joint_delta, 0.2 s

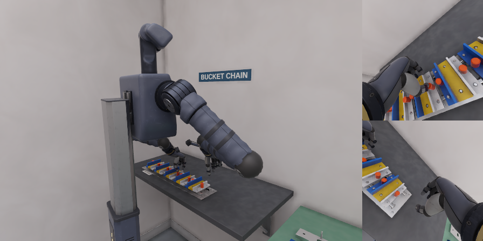R joints 31 42 -80 130 5 -73 62, 346 -66 149, 1 1 -100, 90 43 1, 17, tips 15 24 124, 15 70 126, 6 43 74, -10 40 66, -22 39 59. L joints -13 47 -46 125 -18 -68 78, 314 209 72, 3 -1 -100, -98 -19 -2, 15, tips 15 -27 123, 16 -69 125, 6 -44 74, -10 -40 66, -22 -39 60. Torso joints 914. Base. Camera -323 -890 617, 50 85 -18, 86 -51 -2

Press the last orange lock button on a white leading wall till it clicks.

R504497502498507497498499t500500501i500500500m500501500r500500500l501500500 L499493497482485507504504t501504502i500501500m500500500r500500500l500500500 T499 B500500500
